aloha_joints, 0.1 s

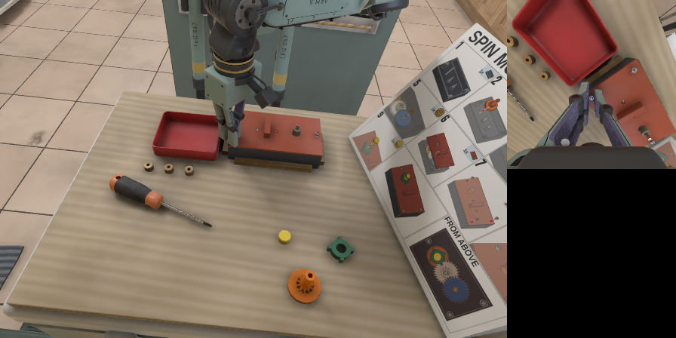R joints -77 112 70 120 61 94 -105, 593 62 80, 0 0 -100, -83 56 0, 8. Torso joints 563. Base. Camera 1032 135 516, -63 -3 -78, -14 99 7
[-1.335, 1.961, 1.224, 2.100, 1.062, 1.649, -1.831, 0.06, 0.563, 0.000, 0.000, 0.000]

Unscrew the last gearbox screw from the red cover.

[-1.330, 1.966, 1.230, 2.092, 1.060, 1.643, -2.359, 0.00, 0.563, 0.000, 0.000, 0.000]
